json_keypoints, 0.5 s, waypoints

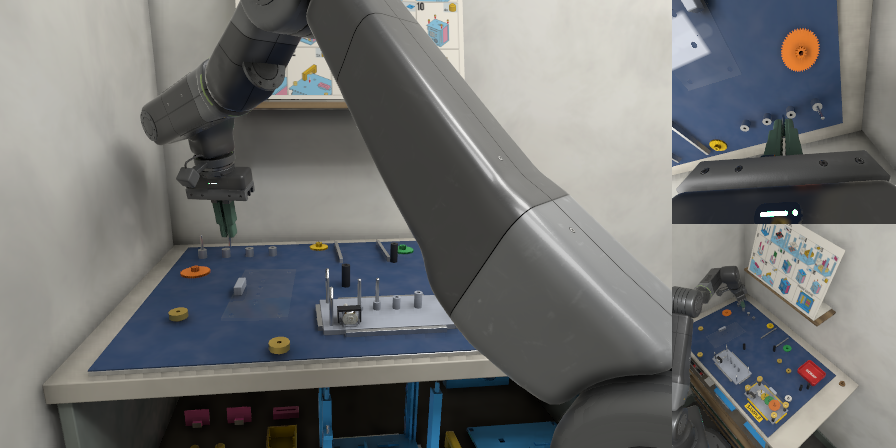R 519 536 866, 26 3 -97, -10 100 0, 4. Base. Camera -165 143 1074, 94 25 -25, 26 -97 0
{"arm": {"points": [488.3, 532.6, 982.1, 520.4, 524.3, 866.1, 518.1, 547.7, 866.2]}, "base": [0.0, 0.0, 0.000]}

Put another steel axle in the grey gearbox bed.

{"arm": {"points": [406.5, 344.9, 998.6, 438.9, 342.1, 882.6, 434.2, 362.0, 882.6]}}
